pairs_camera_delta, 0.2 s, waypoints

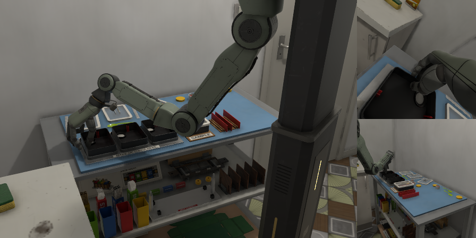R -375 97 1428, -2 90 45, -92 17 -37, 15, tips 19 39 149, 31 73 150, 8 73 150, -14 49 79. Base. Camera 1599, 1 -89 -45

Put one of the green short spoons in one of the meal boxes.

position x=+0 y=-14 z=-7 grip=-1 thumb thumb_x=+0 thumb_y=+0 thumb_z=+0 index index_x=+0 index_y=+0 index_z=+0 middle middle_x=+0 middle_y=+0 middle_z=+0 ring ring_x=+0 ring_y=+0 ring_z=+0
